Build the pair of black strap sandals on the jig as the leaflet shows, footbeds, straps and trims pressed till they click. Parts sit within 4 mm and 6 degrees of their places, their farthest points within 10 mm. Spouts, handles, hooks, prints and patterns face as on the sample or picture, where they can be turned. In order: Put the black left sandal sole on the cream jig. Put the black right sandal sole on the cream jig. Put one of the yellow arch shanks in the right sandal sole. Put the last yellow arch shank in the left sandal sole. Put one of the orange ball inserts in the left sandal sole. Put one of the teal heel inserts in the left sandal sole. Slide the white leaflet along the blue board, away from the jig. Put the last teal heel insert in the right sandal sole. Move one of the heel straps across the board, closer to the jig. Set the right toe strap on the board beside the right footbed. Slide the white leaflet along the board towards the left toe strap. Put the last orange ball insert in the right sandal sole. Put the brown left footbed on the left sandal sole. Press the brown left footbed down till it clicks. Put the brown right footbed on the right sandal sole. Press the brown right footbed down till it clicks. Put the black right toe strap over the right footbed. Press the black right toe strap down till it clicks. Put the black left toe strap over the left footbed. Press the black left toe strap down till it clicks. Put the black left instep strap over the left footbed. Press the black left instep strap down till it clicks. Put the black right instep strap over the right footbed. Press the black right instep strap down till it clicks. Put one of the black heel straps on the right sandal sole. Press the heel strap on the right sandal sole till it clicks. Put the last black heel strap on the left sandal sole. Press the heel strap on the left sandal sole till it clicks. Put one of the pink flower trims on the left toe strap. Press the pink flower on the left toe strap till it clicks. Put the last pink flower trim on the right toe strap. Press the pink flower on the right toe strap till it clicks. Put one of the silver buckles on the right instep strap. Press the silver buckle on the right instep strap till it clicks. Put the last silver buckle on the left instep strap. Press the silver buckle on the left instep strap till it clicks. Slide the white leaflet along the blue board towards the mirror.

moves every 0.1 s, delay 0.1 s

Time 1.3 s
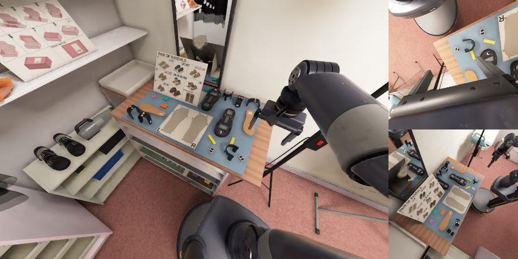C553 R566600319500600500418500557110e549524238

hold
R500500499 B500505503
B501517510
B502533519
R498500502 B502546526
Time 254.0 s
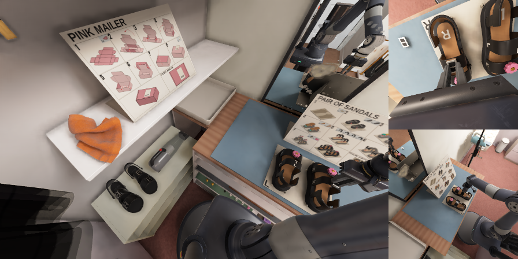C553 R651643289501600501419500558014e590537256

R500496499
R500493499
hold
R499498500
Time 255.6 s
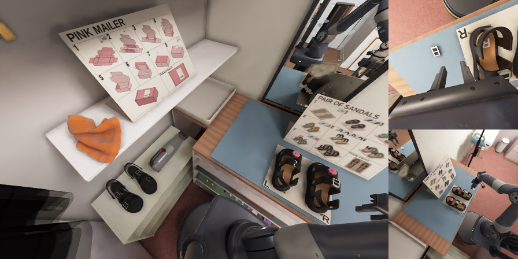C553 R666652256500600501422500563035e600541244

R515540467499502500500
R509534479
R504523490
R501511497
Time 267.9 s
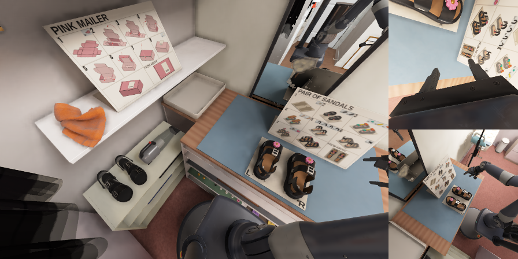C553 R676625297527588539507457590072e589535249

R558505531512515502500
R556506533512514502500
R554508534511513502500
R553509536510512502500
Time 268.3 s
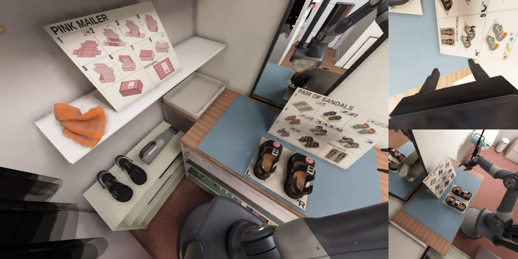C553 R700627310533582547528444578072e607549256

R550511536510510502500
R548513535510509502500
R542518532508508502500
R533522527507506501500
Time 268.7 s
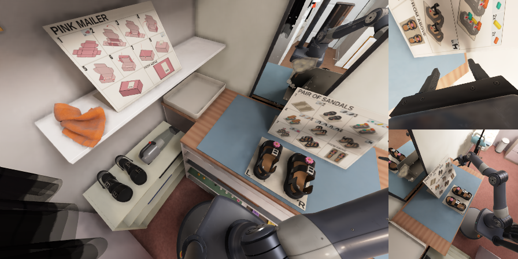C553 R721634324537577552541436565072e622571263

R519524518504504500500
R506521508
R499512504
hold
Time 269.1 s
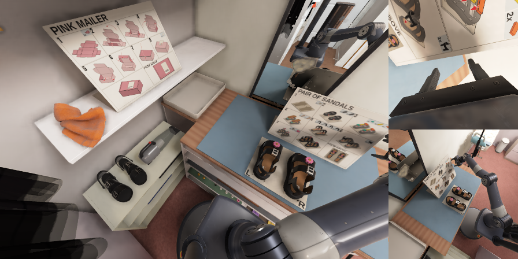C553 R726642329539575553544434561072e627581266

hold
R499500500
R498500500
R494499504
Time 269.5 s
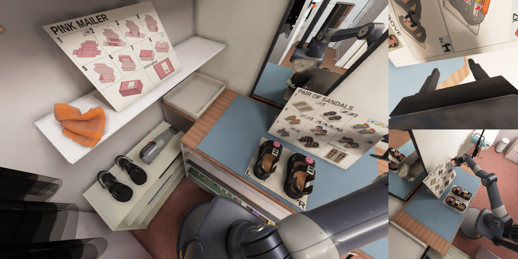C553 R726643329539575553544434561072e627581266

R489498508501499500500
R486499510
R485499511
R481499512
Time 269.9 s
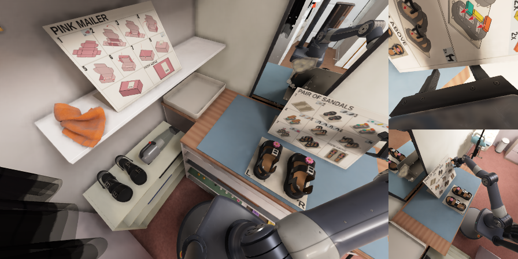C553 R721643333538575554543434561072e624577268

R477499514
R470499519
R465499523
R463499524
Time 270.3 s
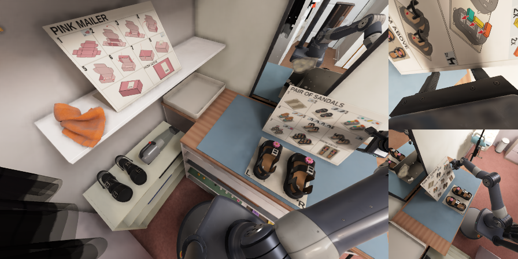C553 R710642341538575555544434561072e618569271

R463499523
R462499524
R462499524500499501500
R463499523
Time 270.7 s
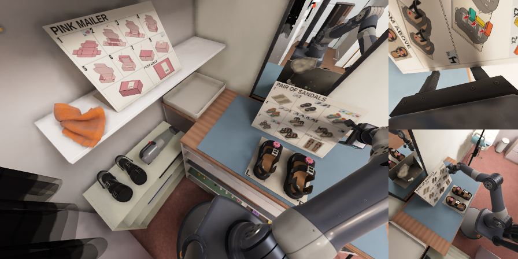C553 R694642351538575554544434561072e609561276

R463499524
R462499524
R462499524
R464499523
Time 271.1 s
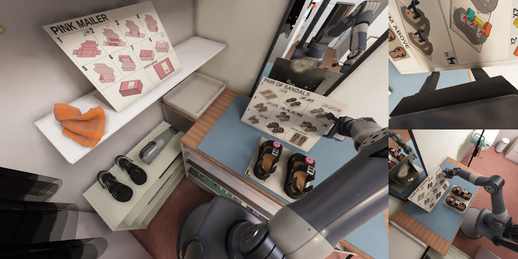C553 R679642361537575555544434561072e601557280

R463500523
R465499522500499499500
R468498520
R476499515
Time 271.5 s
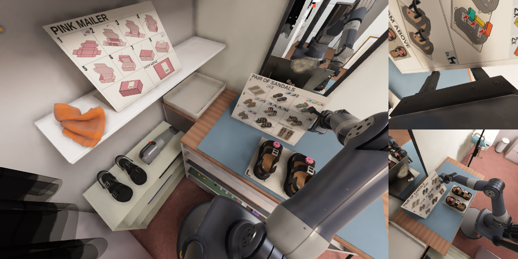C553 R664642370537575555543434561072e594554285

R483499510
R489499507
R492499504
hold
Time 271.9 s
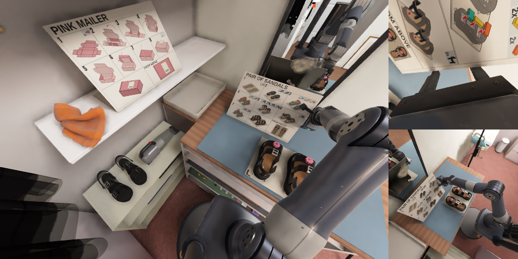C553 R659642374537575555544434561072e591553286

R500500499
R508500494
R514499489
R511498490
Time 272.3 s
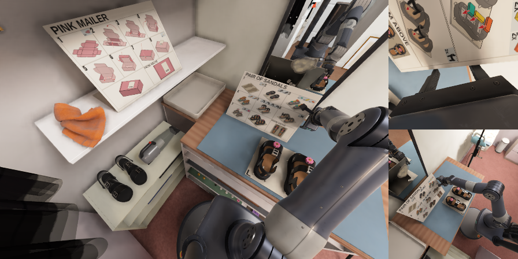C553 R662643372537575555543434561072e593554285

hold
R501499499
hold
R500498498500500501538
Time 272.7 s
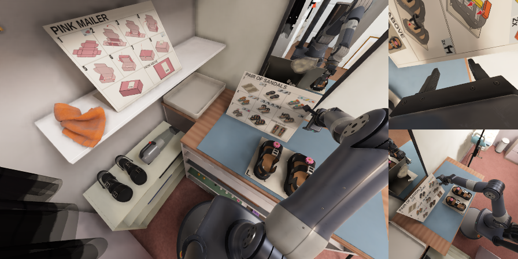C553 R663643371537575555543434562072e593554285

R499490493497500502500
R499481487494500504500
R499475480490500507500
R499475474486500510500
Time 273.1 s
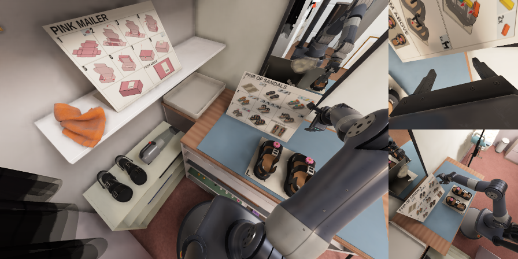C553 R662636366532582548547442567100e592551282

R499474471485500510500
R499475469485500511500
R498475469485500511500
R498476469484500511500
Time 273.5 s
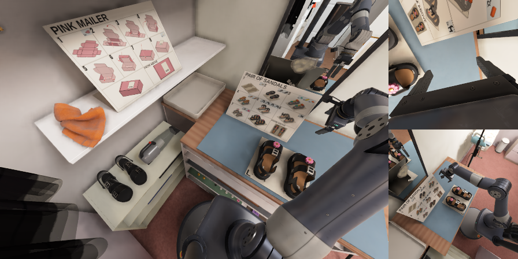C553 R662625354518594528554466577110e593549279

R498478469483500511500
R498481470484500511500
R499487473486500510500
R499493478489500507500
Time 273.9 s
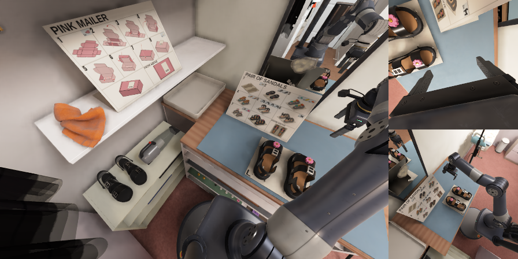C553 R661617341503600506557494582110e598554280

R499498488494500504500
hold
hold
R499499499
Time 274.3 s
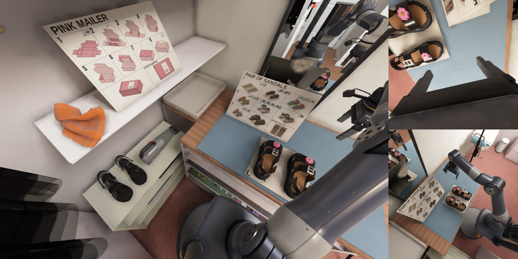C553 R661617338500600500557500582110e599555281

hold
hold
hold
hold
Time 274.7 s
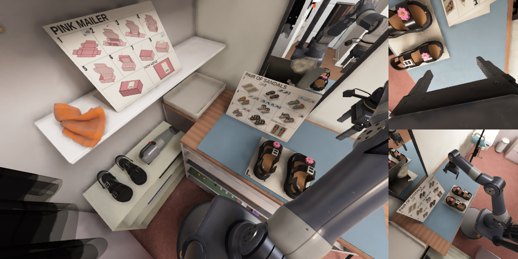C553 R661617338500600500557500582110e599555281

hold
hold
hold
hold
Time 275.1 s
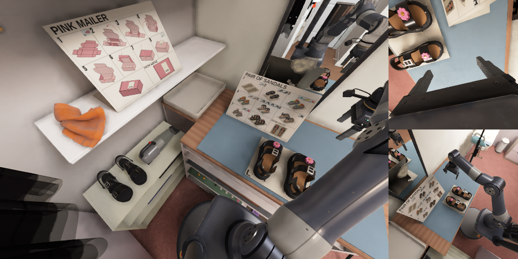C553 R661617338500600500557500582110e599555281

done
